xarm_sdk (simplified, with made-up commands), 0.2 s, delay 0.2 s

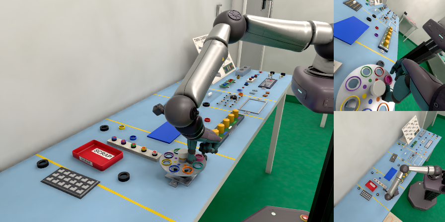R 455 271 56, 0 -4 -100, -52 -85 4, 21, tips 17 22 107, 17 71 108, 6 44 65, -10 42 57, -22 41 52. Base. Camera 420 962 517, 18 -90 -41, -98 -19 0
arm.set_servo_cartesian([455.2, 271.2, 56.0, 177.9, -1.4, -31.3])
arm.set_gripper_position(185)
arm.move_thumb(17.1, 21.6, 107.3)
arm.move_index(17.2, 70.9, 108.2)
arm.move_middle(6.2, 44.2, 64.9)
arm.move_ring(-10.1, 42.1, 56.9)
arm.move_little(-22.0, 41.2, 51.7)
base.move(0.0, 0.0, 0.0)

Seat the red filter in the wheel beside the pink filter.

arm.set_servo_cartesian([455.3, 271.0, 62.2, 177.9, -1.4, -31.3])
arm.set_gripper_position(195)
arm.move_thumb(16.5, 21.4, 106.8)
arm.move_index(16.4, 72.9, 107.5)
arm.move_middle(6.2, 43.9, 72.8)
arm.move_ring(-10.1, 40.5, 61.9)
arm.move_little(-21.0, 39.1, 58.5)
